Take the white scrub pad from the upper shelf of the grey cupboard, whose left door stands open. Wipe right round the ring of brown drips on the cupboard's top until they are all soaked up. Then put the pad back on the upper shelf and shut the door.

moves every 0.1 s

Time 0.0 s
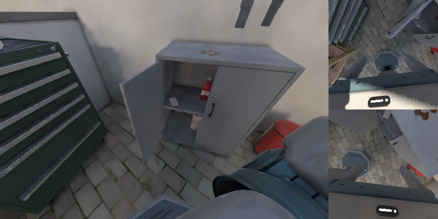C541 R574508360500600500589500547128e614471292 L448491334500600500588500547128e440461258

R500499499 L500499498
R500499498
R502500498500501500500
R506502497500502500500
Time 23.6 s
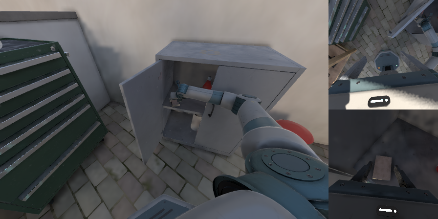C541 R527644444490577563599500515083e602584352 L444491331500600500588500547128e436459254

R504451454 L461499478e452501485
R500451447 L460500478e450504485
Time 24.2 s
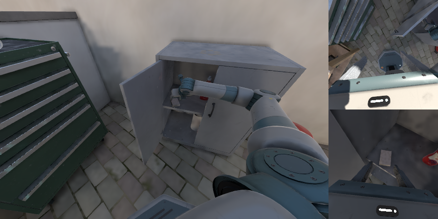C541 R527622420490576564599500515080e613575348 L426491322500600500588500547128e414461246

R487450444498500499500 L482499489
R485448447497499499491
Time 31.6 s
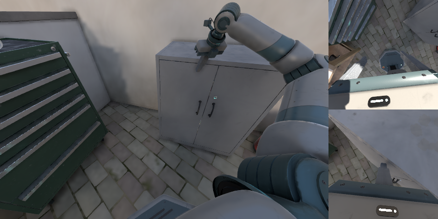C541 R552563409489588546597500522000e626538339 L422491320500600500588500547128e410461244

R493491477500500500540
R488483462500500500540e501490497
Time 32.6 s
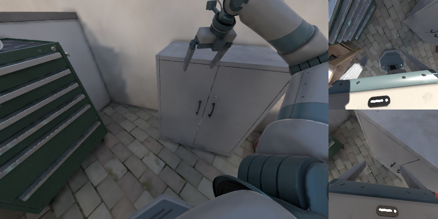C542 R541546380489588546597500522128e621526336 L419487316500600500588500547128e408457240

R499498497
hold
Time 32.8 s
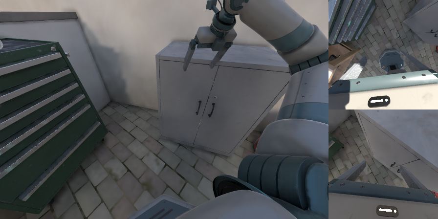C542 R540546380489588546597500522128e621526336 L419487316500600500588500547128e408457240

hold
hold
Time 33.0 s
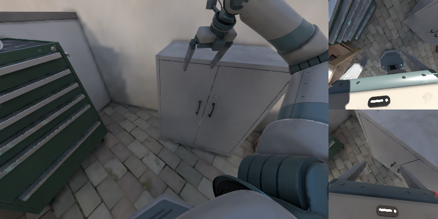C542 R540546379489588545597500522128e621526336 L419487316500600500588500547128e408457240

hold
hold
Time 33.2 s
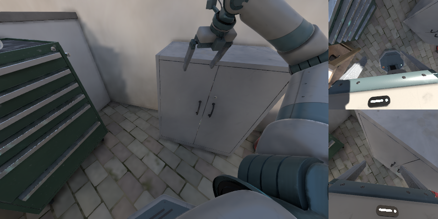C542 R540546379489588545597500523128e621526336 L419487316500600500588500547128e408457240

hold
hold
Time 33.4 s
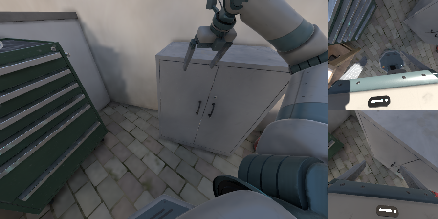C542 R540546379489588545597500523128e621526336 L419487316500600500588500547128e408457240

hold
hold
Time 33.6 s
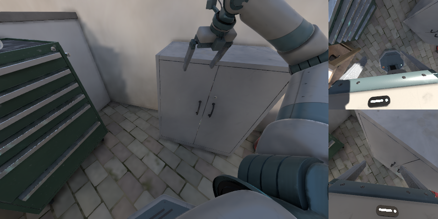C542 R540546379489588545597500523128e621526336 L419487316500600500588500547128e408457240

hold
hold
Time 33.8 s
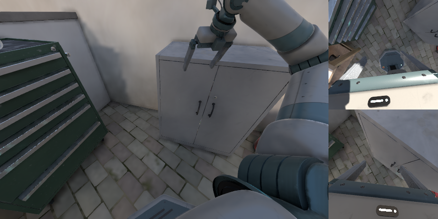C542 R540546379489588545597500523128e621526336 L419487316500600500588500547128e408457240

hold
hold
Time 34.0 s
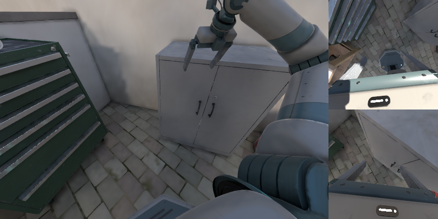C542 R540546379489588545597500523128e621526336 L419487316500600500588500547128e408457240

hold
hold
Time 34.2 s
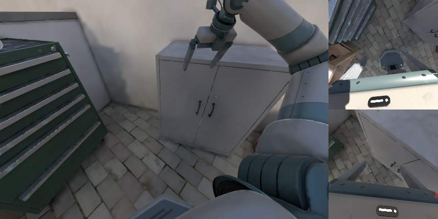C542 R540546379489588545597500523128e621526336 L419487316500600500588500547128e408457240

done
